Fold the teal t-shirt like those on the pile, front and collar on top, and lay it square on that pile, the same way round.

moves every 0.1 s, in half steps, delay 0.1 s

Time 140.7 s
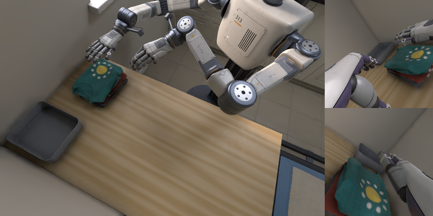C562 R444659393473587460451452428029t555604574i527644597m504653602r483644597l460623585e511652496 L491639377464593491581536546096t515512623i521394624m504394625r487393622l472399604e571615319

R505524460502498500500 L537486453501498490500
R503522462502498500500 L535486454501500490500
R503524462 L537488451501500488500e534486462
R503522462500498498500 L537490451499498488500
R503524462500496498500 L537490449499498490500
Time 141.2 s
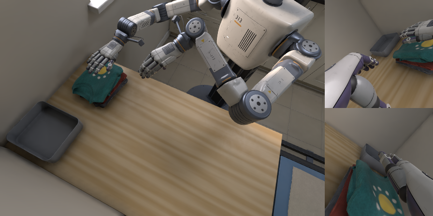C562 R445664384473588461451453426029t555604574i527644597m504653602r483644597l460623585e509655489 L500636366472596491584529546096t515512623i521394624m504394625r487393622l472399604e578613311

R502524464502496500500 L535490452501498490500
R502526466 L535492450501498488500
R502522470 L533494454501500490500
R502520474500498500500 L527496460499500492500
R501516480 L520498471500500494500e525492480
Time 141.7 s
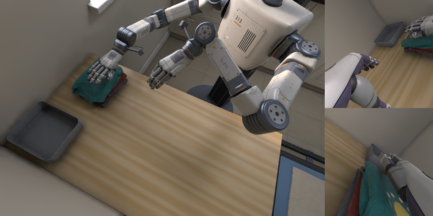C562 R446671374475589461453454425029t555604574i527644597m504653602r483644597l460623585e509659480 L510634352481598492586521547096t515512623i521394624m504394625r487393622l472399604e589612301

R499510486 L513500479500498494500
L507500489
R500502498
hold
L500500500
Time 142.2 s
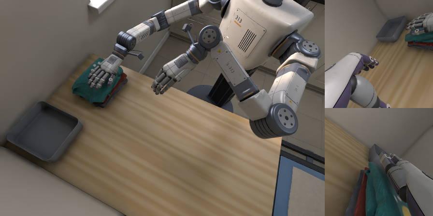C562 R446673372475589461453454425029t555604574i527644597m504653602r483644597l460623585e509660478 L513634348484598491586518548096t515512623i521394624m504394625r487393622l473399604e591611299

Ll500497498
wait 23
R500504500
R500506500
R500512500
R502516498
R502520498
R502522498
